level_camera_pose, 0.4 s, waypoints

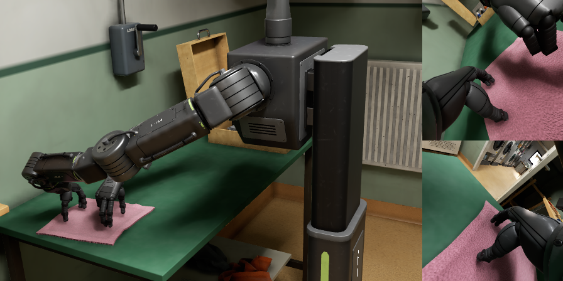R -296 687 1340, 0 100 -1, -36 -1 -93, 68, tips 12 -1 105, 20 79 105, 6 80 105, -8 34 56, -18 33 50. L -424 689 1389, 1 100 3, -36 3 -93, 68, tips 12 1 104, 20 -80 106, 5 -80 105, -9 -34 55, -18 -33 50. Base. Camera 1532, -1 33 94, 100 4 0
R426672585500600499464499407068t500500500i500500500m500500500r500500500l500500500 L394672597501600503464503407068t500500500i500500500m500500500r500500500l500500500 B500500500

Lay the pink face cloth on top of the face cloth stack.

R426674585499600499464499407068m500499500r500500499 L394674597501600503464503407068t500499500i500501500m500501500
